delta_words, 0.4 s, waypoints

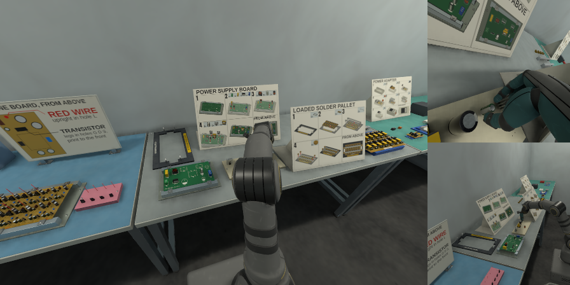R 257 487 567, 0 100 0, 71 0 71, 12, tips 12 22 104, 13 56 105, 6 36 62. Base. Camera 529, 0 60 80, 100 0 0

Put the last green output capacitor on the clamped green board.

R down 9 tipaway 0 open 1t500500501i500500500m500501499 B500500500
